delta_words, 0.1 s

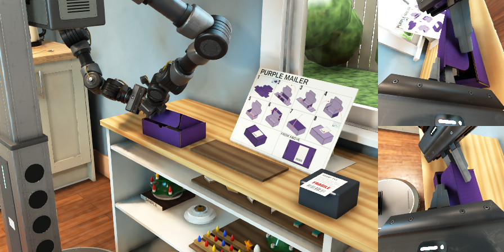R -153 536 1616, -23 71 67, 67 -39 64, 0. L -126 528 1673, 91 29 -29, -38 88 -30, 7. Base. Camera 634, 0 34 94, 100 1 0

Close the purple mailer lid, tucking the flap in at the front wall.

R left 2 down 10 near 1 tipaway 1 tipright 1 L left 5 down 10 near 5 tipaway 4 tipright 4 close 2 B500500500
